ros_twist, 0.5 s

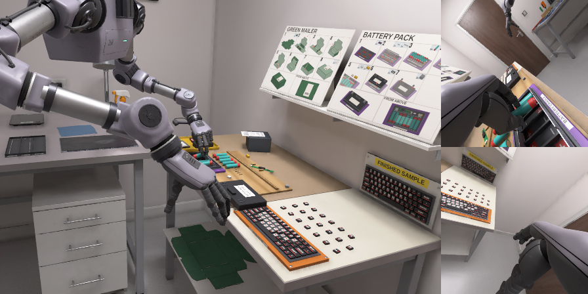R 419 -479 215, 0 0 -100, 100 0 0, 96, tips 15 -12 123, 26 105 124, 5 106 125, -16 106 122, -40 102 103. L 325 311 66, 30 -18 -94, -40 87 -29, 13, tips 16 -32 124, 22 -61 126, 5 -60 125, -12 -42 56, -28 -40 52. Base. Camera 517 -1169 593, -7 95 -32, 99 10 6

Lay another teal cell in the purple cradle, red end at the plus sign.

right_twist: {linear: {x: 0.000, y: 0.000, z: 0.000}, angular: {x: 0.00, y: 0.00, z: 0.00}}
right_gripper: {position: 0.096}
right_thumb: {thumb_x: 0.000, thumb_y: 0.000, thumb_z: 0.000}
right_index: {index_x: 0.000, index_y: 0.000, index_z: 0.000}
right_middle: {middle_x: 0.000, middle_y: 0.000, middle_z: 0.000}
right_ring: {ring_x: 0.000, ring_y: 0.000, ring_z: 0.000}
right_little: {little_x: 0.000, little_y: 0.000, little_z: 0.000}
left_twist: {linear: {x: 0.000, y: 0.000, z: -0.036}, angular: {x: 0.00, y: 0.00, z: 0.00}}
left_gripper: {position: 0.000}
left_thumb: {thumb_x: 0.000, thumb_y: 0.000, thumb_z: 0.000}
left_index: {index_x: 0.000, index_y: 0.000, index_z: 0.000}
left_middle: {middle_x: 0.000, middle_y: 0.000, middle_z: 0.000}
left_ring: {ring_x: 0.000, ring_y: 0.000, ring_z: 0.000}
left_little: {little_x: 0.000, little_y: 0.000, little_z: 0.000}
cmd_vel: {linear: {x: 0.000, y: 0.000}, angular: {z: 0.000}}
